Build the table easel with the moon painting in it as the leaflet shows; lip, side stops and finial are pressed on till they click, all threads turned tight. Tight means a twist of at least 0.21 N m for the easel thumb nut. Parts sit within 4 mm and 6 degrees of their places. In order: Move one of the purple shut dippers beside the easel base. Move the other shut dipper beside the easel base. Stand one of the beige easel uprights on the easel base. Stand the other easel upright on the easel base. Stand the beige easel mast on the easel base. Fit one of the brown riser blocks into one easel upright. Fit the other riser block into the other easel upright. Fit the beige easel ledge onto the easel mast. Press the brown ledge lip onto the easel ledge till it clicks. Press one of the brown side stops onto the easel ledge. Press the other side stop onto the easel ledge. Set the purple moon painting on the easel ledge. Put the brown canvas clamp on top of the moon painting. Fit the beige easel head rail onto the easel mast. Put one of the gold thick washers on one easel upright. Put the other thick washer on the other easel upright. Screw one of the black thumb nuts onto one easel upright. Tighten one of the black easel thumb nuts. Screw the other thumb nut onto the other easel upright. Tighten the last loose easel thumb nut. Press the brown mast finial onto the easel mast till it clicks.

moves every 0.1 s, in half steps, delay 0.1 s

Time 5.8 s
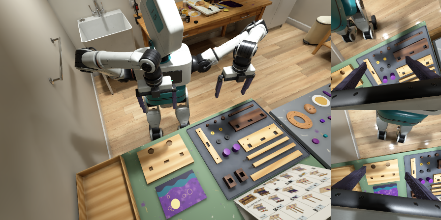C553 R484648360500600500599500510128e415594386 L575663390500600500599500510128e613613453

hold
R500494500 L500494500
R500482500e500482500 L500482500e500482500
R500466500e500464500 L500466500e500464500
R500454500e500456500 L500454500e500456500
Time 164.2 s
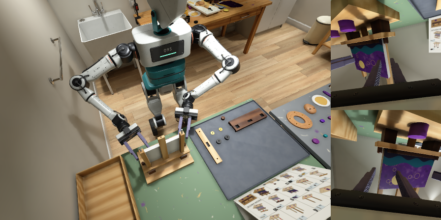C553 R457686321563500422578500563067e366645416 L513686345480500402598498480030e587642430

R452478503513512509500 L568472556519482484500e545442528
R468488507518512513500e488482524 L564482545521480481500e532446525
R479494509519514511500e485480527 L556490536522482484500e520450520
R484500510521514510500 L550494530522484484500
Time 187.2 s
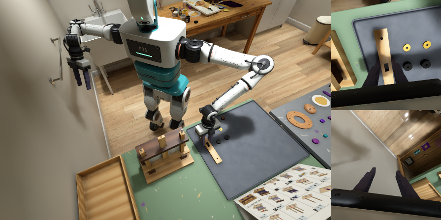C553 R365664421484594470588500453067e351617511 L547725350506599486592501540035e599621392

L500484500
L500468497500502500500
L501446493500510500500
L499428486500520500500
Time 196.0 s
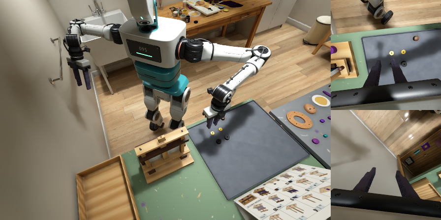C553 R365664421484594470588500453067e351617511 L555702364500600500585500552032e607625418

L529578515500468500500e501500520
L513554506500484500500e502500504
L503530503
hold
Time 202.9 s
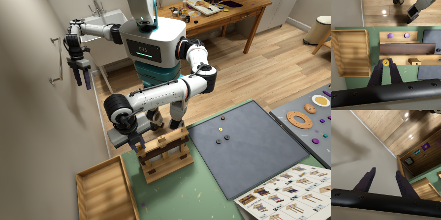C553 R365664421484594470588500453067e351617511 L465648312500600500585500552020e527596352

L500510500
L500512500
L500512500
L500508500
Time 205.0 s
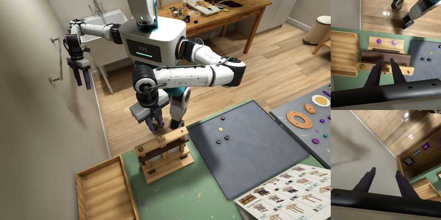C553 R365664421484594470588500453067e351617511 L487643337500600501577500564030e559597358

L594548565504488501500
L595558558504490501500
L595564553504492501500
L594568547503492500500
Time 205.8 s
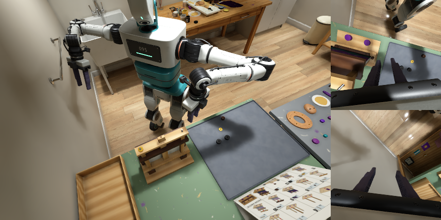C553 R365664421484594470588500453067e351617511 L529670359497600503567500574033e599620392

L589578532501494498500e538546612
L587580528501494498500e530538616
L588580526498494499500e517528615
L590582527498494496500
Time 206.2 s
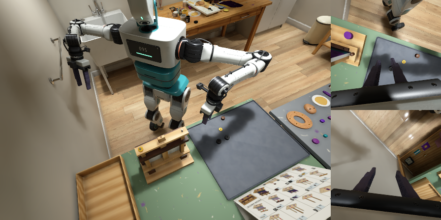C553 R365664421484594470588500453067e351617511 L546686364496600503564500577033e605627411

L590582527498494496500
L583578524497494495500e496506581
L572570520497494495500
L552560513497494495500
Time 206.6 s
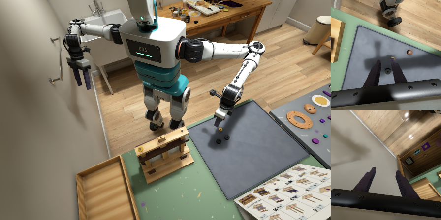C553 R365664421484594470588500453067e351617511 L565704370498600502560500580033e606629432

L528548508
L509532502
hold
hold
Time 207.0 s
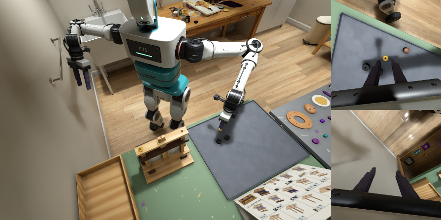C553 R365664421484594470588500453067e351617511 L573715372500600500558500581033e606629437

hold
hold
L498512499e500508500
L498524499
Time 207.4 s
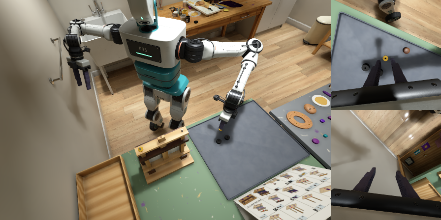C553 R365664421484594470588500453067e351617511 L573716372500600500558500581033e606630436

L498536499499500502500
L498542499
L500536500
L500524500
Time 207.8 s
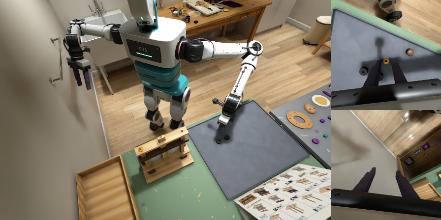C553 R365664421484594470588500453067e351617511 L573724372500600500558500581033e606630434

L500514500
L498508499e498508499
L500504500
hold
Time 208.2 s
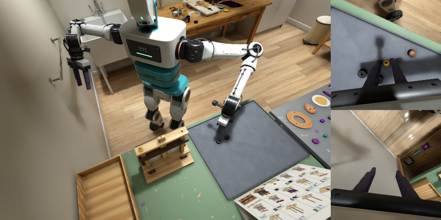C553 R365664421484594470588500453067e351617511 L572726372500600500558500581033e606631433

L500500500
hold
L500500500500500500480
hold
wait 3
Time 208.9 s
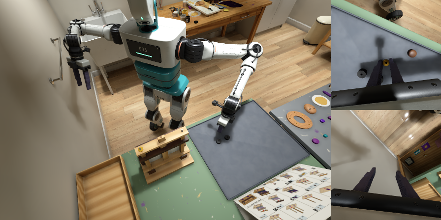C553 R365664421484594470588500453067e351617511 L573726372500600500558500581020e606631433

hold
L500498500
L500484500
L496470499500500500490
L481460491500502500500
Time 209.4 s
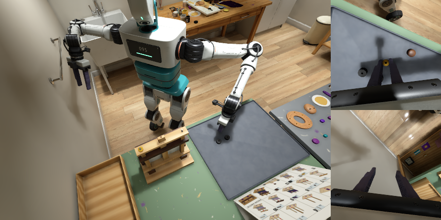C553 R365664421484594470588500453067e351617511 L572723371500600499558501581020e606631434

L463454484500506500500e501500474
L446444474500508500500e503502457
L434434467500508500500e502498436
L432426465502510501500e500496426
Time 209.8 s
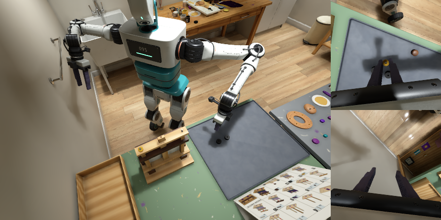C553 R365664421484594470588500453067e351617511 L563712367500600499561501579020e606630429

L436424464502510501500e496496422
L439422463500510500500
L442420463500510500500
L445418463502510501500
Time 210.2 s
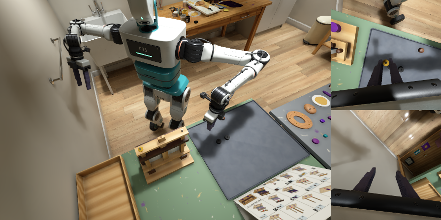C553 R365664421484594470588500453067e351617510 L547693358500600500568500573020e605627407

L449418461500510500500
L452416461500512500500
L452416461500512500500
L453414459500512500500
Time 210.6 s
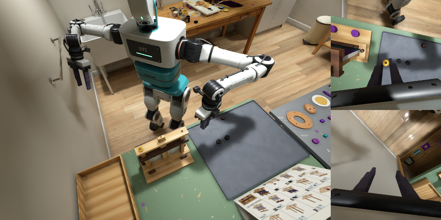C553 R365664421484594470588500453067e351617510 L536674350500600500574500567020e598620390

L454414458500512500500
L454414458499514502500
L456416459499514502500e454448447
L454418458500514500500
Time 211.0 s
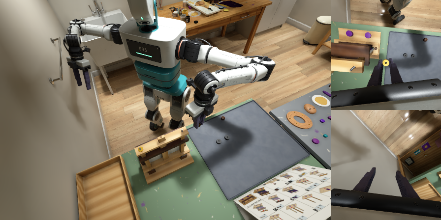C553 R365664421483594470588500453067e351617511 L526655341500600500581500559020e588610376

L450420457500516500500
L449434458500518500500
L449452461499518502500
L455484472497514500500
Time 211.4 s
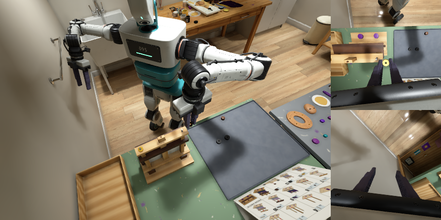C553 R365664421484594470588500453067e351617511 L514640332499600501588500548020e575599366

L465510483497510500500
L481526491500506500500
L495530496
L500520500
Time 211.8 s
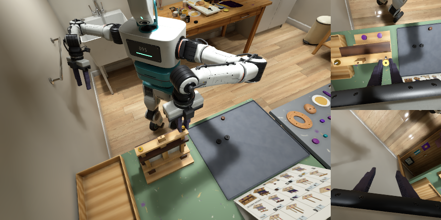C553 R365664421484594470588500453067e351617511 L509644330500600500590500543020e572599364

L502506501499500502500
L500500500
hold
hold
L499502504
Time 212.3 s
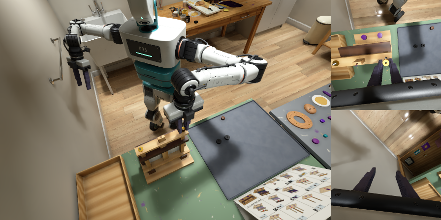C553 R365664421484594470588500453067e351617511 L509645330499600500590501543020e573600364

L496504507
L496506510
L498508509
L500510503
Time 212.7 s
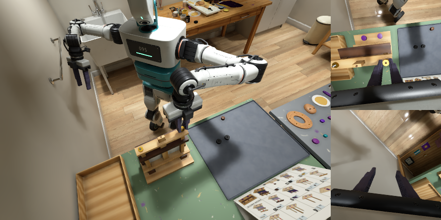C553 R365664421484594470588500453067e351617511 L509646332499600500590501543020e573601364

L500510500
L500510500
L500510500
L500512500
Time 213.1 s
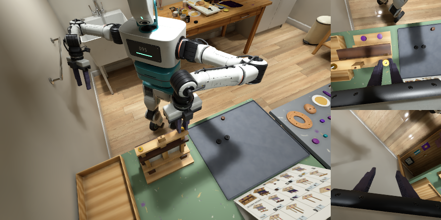C553 R365664421484594470588500453067e351617511 L509648332499600500590501543020e574601364

L500512500e500494503
L500510500e499494502
L500508500
L500510500
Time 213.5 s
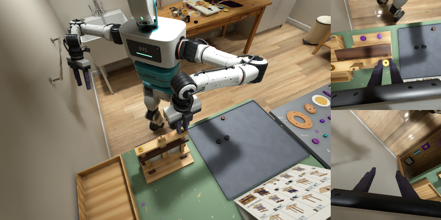C553 R365664421484594470588500453067e351617511 L509651332499600500590501543020e574601365

hold
hold
hold
L500500500501500498510
hold
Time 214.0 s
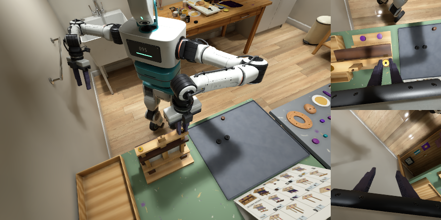C553 R365664421484594470588500453067e351617511 L509651332500600500590500543020e574601365

hold
hold
hold
hold
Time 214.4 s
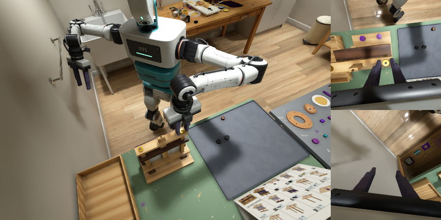C553 R365664421484594470588500453067e351617511 L509651332500600500590500543030e574601365

L500492500
L500478500499500502500
L504462501499496504500
L513450509500490506500
L527458515503484508500
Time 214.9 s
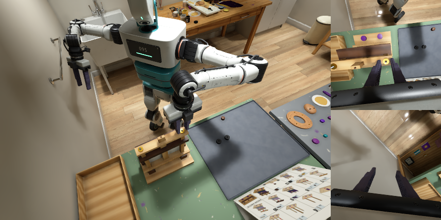C553 R365664421484594470588500453067e351617511 L509645332498600500589502545030e575600366

L540478521504476511500
L554508526505468510500
L566536531506462505500
L570560532507458501509
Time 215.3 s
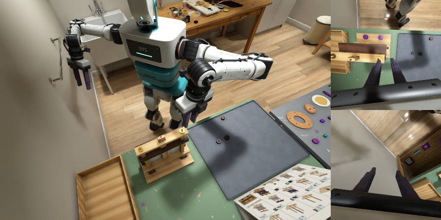C553 R365664421484594470588500453067e351617511 L519643337491600501578507563030e586607374

L572578530507458498500
L570588526505460497500
L568592525504462495500
L564594524504464495500
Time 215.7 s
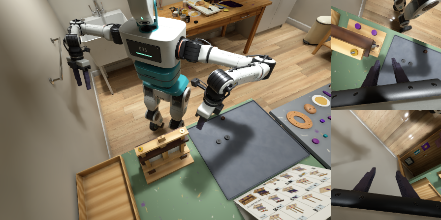C553 R365664421484594470588500453067e351617511 L535661343491600503554503584039e598619389

L561596521502464494500e529542567
L562598520501462493500e523538565
L561598518501462493500e517530560
L559598517501462493500
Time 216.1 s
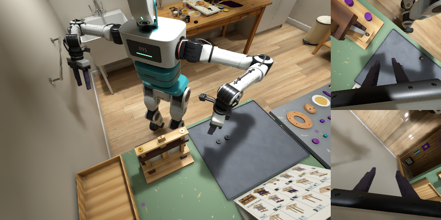C553 R365664421484594470588500453067e351617511 L548680347494600502531500595039e602625400

L559598514500462494500
L555598513500464494500
L547592509497466495500e505508531
L534574506497474495500e501512517
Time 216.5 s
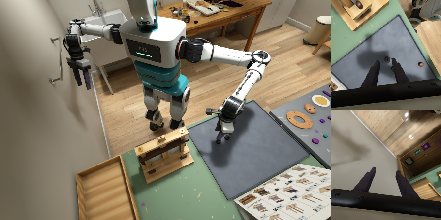C553 R365664421484594470588500453067e351617511 L561702350498600502503498600039e605628410

L516550503498488499500e500502503
L504528501e500496497
L500510500e498500496
hold
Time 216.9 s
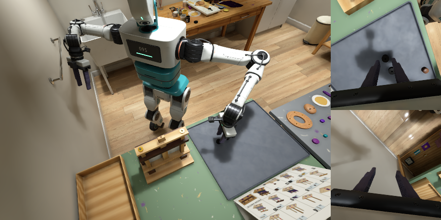C553 R365664421484594470588500453067e351617511 L565715351500600500490500600039e605629412

hold
L500510500500498500500
L501522498498498499500
L501536498
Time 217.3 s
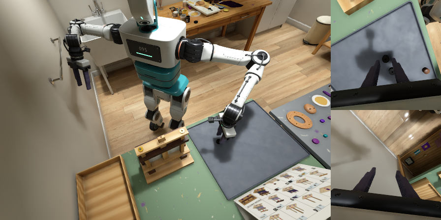C553 R365664421484594470588500453067e351617511 L565716351500600500490500599039e605629411

L500542500e497484476
L500534500e498476477
L498522499
L498514499
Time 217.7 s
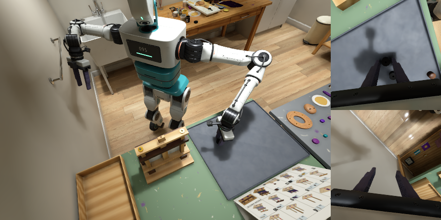C553 R365664421484594470588500453067e351617511 L565723351500600500490500599039e605626407

L500510500e498494490
Le500490494
hold
L500500500
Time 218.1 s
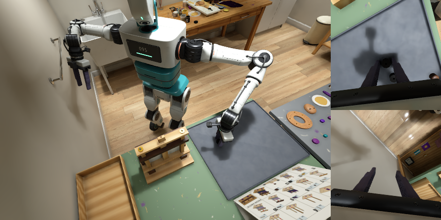C553 R365664421484594470588500453067e351617511 L565726351500600500490500599039e604624405

hold
L500500500500500500482
hold
hold
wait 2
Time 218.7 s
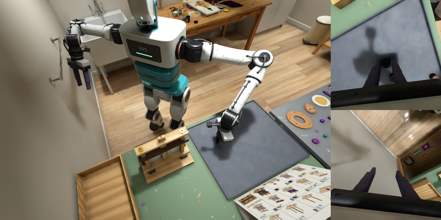C553 R365664421484594470588500453067e351617511 L565726351500600500490500599028e604624405

hold
hold
L500500500500500500492
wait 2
L500484500
L497466497
L488450487
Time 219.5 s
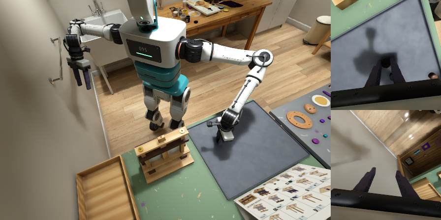C553 R365664421484594470588500453067e351617511 L565722350500600499490501599028e605624407

L475438473
L465428461
L456422454
L451420453
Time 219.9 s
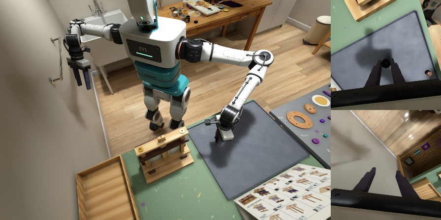C553 R365664421484594470588500453067e351617511 L559709344500600499490501599028e604623403

L450418454
L449418456
L447420457
L446422459
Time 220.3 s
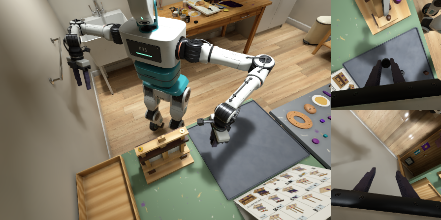C553 R365664421484594470588500453067e351617511 L546688333500600500490500599028e597619388

L443422459
L442422460
L441422462e450462441
L436424464500498500500e448456444
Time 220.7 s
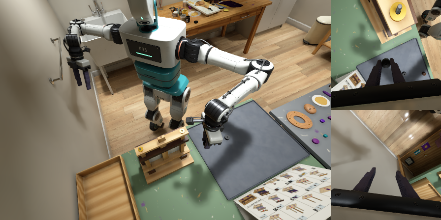C553 R365664421483594470588500453067e351617511 L533671324500600500490500599028e588613375

L434426464e444456449
L432430465e438458452
L428430467e434458457
L426432470
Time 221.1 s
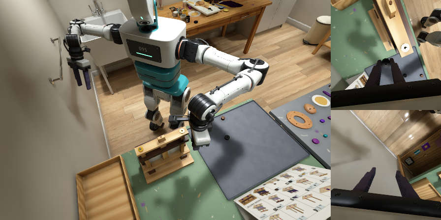C553 R365664421484594470588500453067e351617511 L517654317500600500489500599028e573603364

L421436472
L416442475
L412448479
L407456483
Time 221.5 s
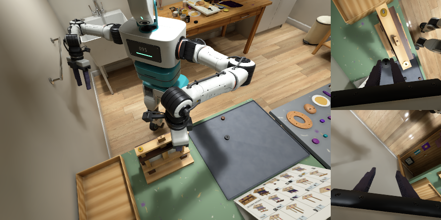C553 R365664421483594470588500453067e351617510 L499641312500600500489500599028e555595357

L403466487
L398484496e410474491
L400500503e417484495
L416512509
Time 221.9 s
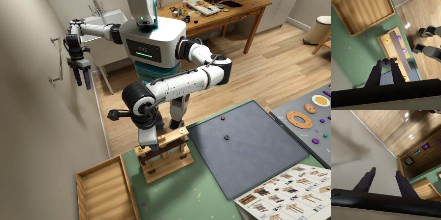C553 R365664421484594470588500453067e351617510 L476637311501600500489500599028e534590354

L436526510499502502500
L464532505
L485532503
L496520502
